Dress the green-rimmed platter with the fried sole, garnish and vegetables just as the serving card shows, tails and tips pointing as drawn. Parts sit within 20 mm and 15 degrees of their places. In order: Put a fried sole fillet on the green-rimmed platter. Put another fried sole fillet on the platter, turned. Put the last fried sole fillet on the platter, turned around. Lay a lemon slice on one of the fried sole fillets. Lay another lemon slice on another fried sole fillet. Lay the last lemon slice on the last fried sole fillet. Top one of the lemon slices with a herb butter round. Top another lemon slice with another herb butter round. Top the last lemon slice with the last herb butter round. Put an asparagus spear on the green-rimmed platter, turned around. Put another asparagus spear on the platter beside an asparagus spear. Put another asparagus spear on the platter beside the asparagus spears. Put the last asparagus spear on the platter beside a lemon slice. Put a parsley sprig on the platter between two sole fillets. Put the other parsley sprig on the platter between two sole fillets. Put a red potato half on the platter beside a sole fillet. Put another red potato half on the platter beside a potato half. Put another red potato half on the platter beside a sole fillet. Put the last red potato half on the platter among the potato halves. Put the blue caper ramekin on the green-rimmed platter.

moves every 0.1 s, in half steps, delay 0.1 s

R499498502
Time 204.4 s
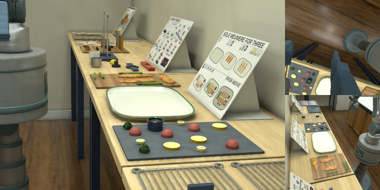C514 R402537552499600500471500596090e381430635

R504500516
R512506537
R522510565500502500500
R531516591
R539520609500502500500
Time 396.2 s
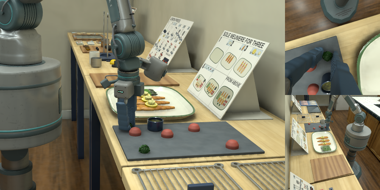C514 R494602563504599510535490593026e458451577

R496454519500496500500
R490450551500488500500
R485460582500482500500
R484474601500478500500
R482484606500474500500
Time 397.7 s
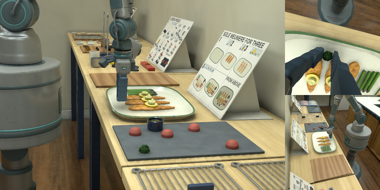C514 R484600627498599510483490598025e462443620

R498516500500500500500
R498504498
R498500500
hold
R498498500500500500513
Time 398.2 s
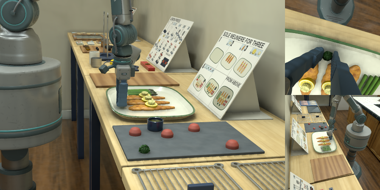C514 R484602627498599510483490598025e464445620

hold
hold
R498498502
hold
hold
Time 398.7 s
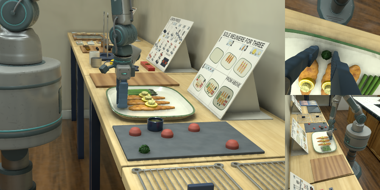C514 R484602627498599510483490598038e464445620

R498494500
R498476498
R498456492
R503440466
R508434438
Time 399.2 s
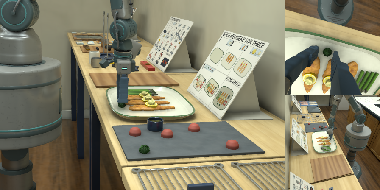C514 R484594624498599510483490598038e456439617

R515448407
R518468389500500500500
R521484381
R520494379
R519498379
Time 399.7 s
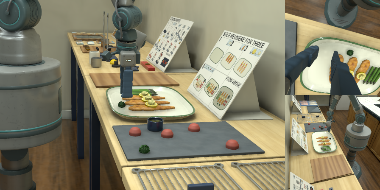C514 R490585595498599511483489598038e450436600

R521500379
R521500379
R520500378
R520498378
R521498379
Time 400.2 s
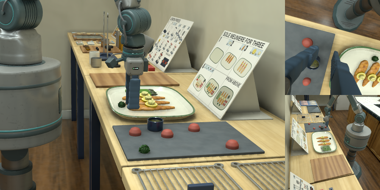C514 R496585562498599511483489598038e451442583

R521500378
R521502381
R521504383
R519510389
R516518405
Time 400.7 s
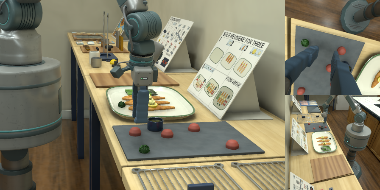C514 R501587530498599511483489598038e453453566

R511526423
R507534449
R504536474
R501522490
R500506500
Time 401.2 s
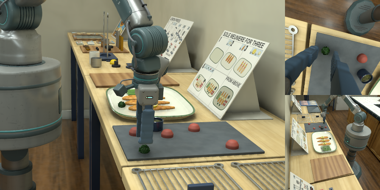C514 R503595517498599511483489598038e456463558

R498498502
hold
hold
hold
R498502500
R498508496
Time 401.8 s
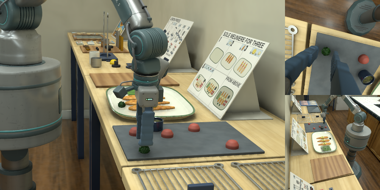C514 R503595517498599510483490598038e456464558

R498518496
R498524500
R498526502
R498520502
R498510502
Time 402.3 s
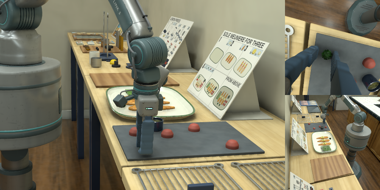C514 R503602517498599510483489598038e458468556

hold
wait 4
R496496500
hold
hold
hold
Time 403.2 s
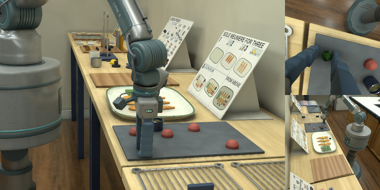C514 R503602516498599510483489598038e458468556

R498496502500500500483
hold
hold
hold
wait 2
R496504502500500500496
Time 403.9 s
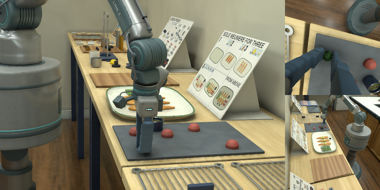C514 R503601516498599510483490598024e458468556

hold
hold
R496480510
R493460522
R487454556
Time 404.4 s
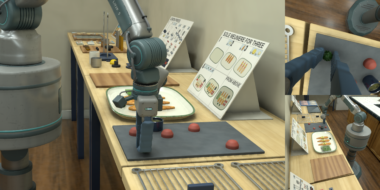C514 R503599517498600510483490598023e456464558

R481460591
R478472615
R475484625
R474492626
R474496626
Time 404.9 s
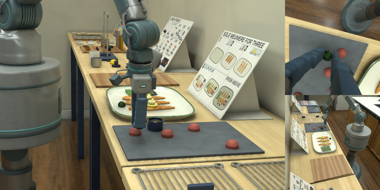C514 R498592544498600509483491598023e454449574

R476498628
R476498628
R474498628
R474498628
R476496628
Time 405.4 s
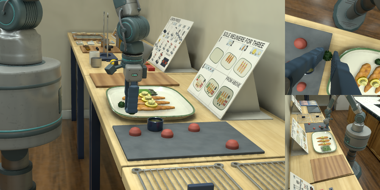C514 R492592579498600509483491598023e455441592

R476496628
R476498628
R475498628
R477498628
R477500628
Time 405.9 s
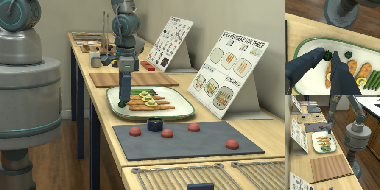C514 R486592613498600509483491598023e455438613

R479506620
R479514610
R485524586
R491534560
R498536530
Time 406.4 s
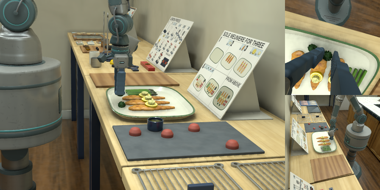C514 R481596641498600509483491598023e458441631

R502530510
R500516500
hold
hold
hold
